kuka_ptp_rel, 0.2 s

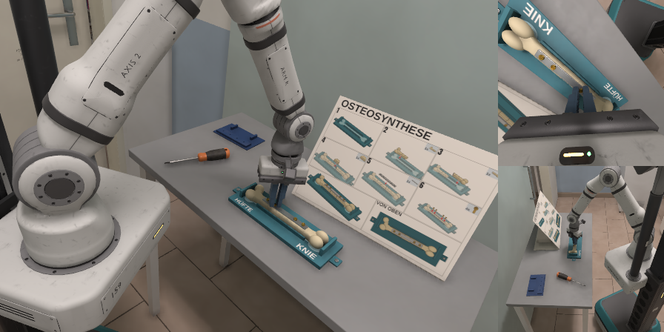R joints -44 31 119 0 30 114, 389 313 51, 0 0 -100, -94 -34 1, 7. Torso joints 544. Base. Camera 433 -363 596, -15 82 -56, 96 26 12

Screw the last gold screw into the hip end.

PTP_REL {A1 0.16, A2 -0.01, A3 0.01, A4 0.45, A5 0.18, A6 17.72}
GRIP(0.3)
